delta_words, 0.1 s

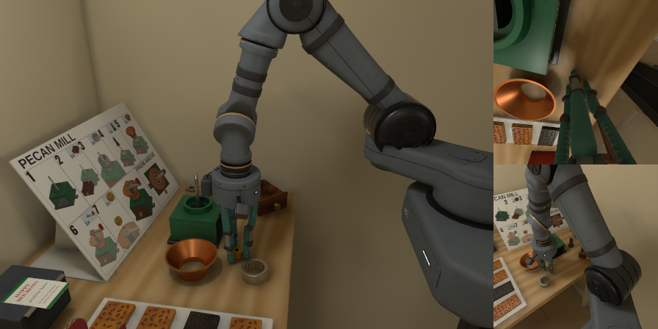R -21 523 664, 0 100 0, 62 0 78, 27. Camera 544, 0 42 91, 100 0 0

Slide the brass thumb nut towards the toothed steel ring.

R right 1 down 8 near 1 tipaway 0 close 27
